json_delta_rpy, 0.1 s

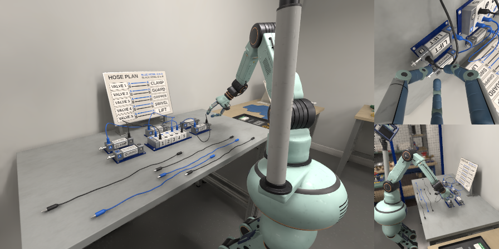R 501 -168 965, 50 40 -76, 66 38 64, 27, tips 0 -18 146, 20 13 147, -19 12 147. Base. Camera -249 714 1321, 69 -63 -36, -66 -75 3

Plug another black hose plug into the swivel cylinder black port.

{"arm": {"position": {"x": -3.7, "y": 4.9, "z": 18.8}, "rotation": {"roll": 1.5, "pitch": 1.7, "yaw": -1.6}, "grip": 0.15}}
